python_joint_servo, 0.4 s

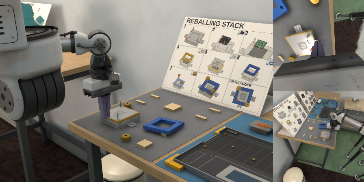R joints -116 93 91 129 -92 -88 58, 470 295 43, 0 -1 -100, -94 -34 0, 1. Torso joints 604. Base. Camera 189 -650 471, 36 87 -34, 92 -40 -5
arm.servo_j([-2.033, 1.618, 1.581, 2.246, -1.607, -1.532, 1.018])
arm.gripper.move(0.001)
torso.move(0.604)
base.move(0.000, 0.000, 0.000)

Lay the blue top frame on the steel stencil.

arm.servo_j([-2.034, 1.625, 1.565, 2.245, -1.622, -1.541, 1.018])
arm.gripper.move(0.013)
